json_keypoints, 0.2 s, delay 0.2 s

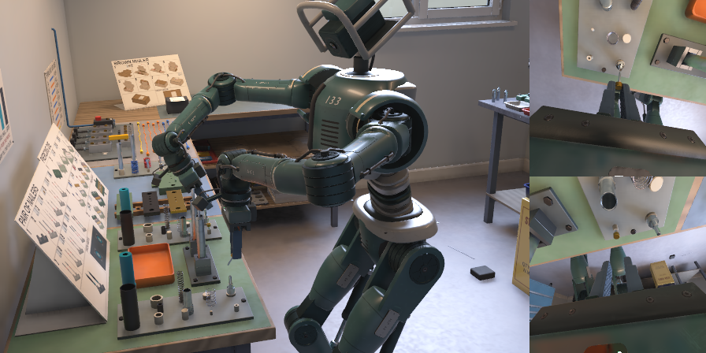R 414 -172 887, -48 0 -88, 0 -100 0, 22. L 394 183 899, 3 0 -100, 1 -100 0, 10. Base. Camera 581 1391 1498, -20 -92 -33, -98 22 -3
{"right": {"points": [471.8, -171.7, 992.0, 414.0, -151.0, 886.8, 414.1, -192.8, 886.8]}, "left": {"points": [389.9, 183.1, 1018.7, 394.2, 168.2, 898.8, 393.9, 198.6, 898.8]}, "base": [0.0, 0.0, 0.000]}

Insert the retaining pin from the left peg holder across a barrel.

{"right": {"points": [471.6, -175.6, 954.2, 411.8, -155.0, 850.1, 411.9, -196.8, 850.2]}, "left": {"points": [347.2, 146.2, 1008.2, 386.0, 136.1, 894.6, 386.0, 156.1, 894.6]}}
